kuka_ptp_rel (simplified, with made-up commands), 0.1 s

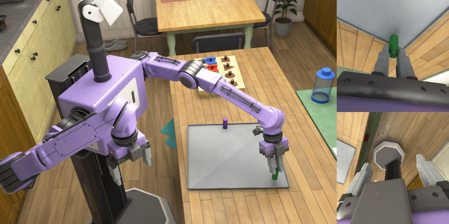R joints 160 70 55 112 0 -145 123, 376 -330 340, 0 0 -100, -41 -91 0, 94. L joints 107 -16 -10 37 47 -64 -27, 720 75 74, 25 -24 -94, 70 71 0, 19. Torso joints 709. Base. Camera 824 -863 1082, -39 68 -62, 89 45 -8

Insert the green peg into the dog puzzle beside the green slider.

R: PTP_REL {A1 -0.06, A2 -0.07, A3 0.03, A4 -0.05, A5 -0.03, A6 0.05, A7 -0.04}
L: PTP_REL {A1 4.96, A2 0.61, A3 0.94, A4 6.69, A5 0.28, A6 1.42, A7 -2.87}
L: GRIP(0.1)
